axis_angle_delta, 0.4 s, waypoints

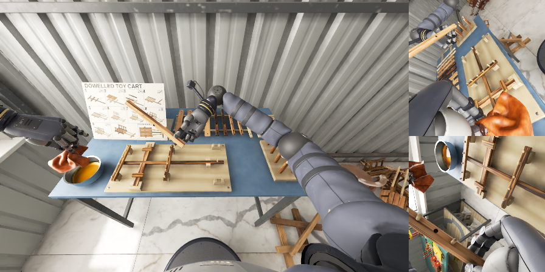R 437 48 257, -85 51 15, 12 46 -88, 12, tips 15 33 124, 24 60 125, 6 60 125, -10 43 56, -22 42 51. L 453 394 228, 18 -1 -98, 0 100 -1, 0, tips 15 -38 125, 21 -51 126, 5 -49 126, -12 -46 122, -28 -88 110. Base. Camera 130 -9 578, 68 -8 -73, -11 -99 0

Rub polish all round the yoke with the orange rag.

right gripper: 0.0; thumb: 0.1 1.9 -0.7; index: -0.2 -1.0 -0.4; middle: -0.1 -1.0 -0.5; ring: 0.0 -0.1 0.0; little: 0.0 0.0 0.0
left position: -2.0 -7.2 6.1; rotation: 0.00 -0.47 -0.88 16.4; thumb: 0.3 -3.0 -1.4; index: -0.2 1.9 -0.9; middle: 0.0 0.8 -0.4; ring: 0.0 0.0 0.0; little: 0.0 -0.1 0.0
base: 0.0 0.0 0.0
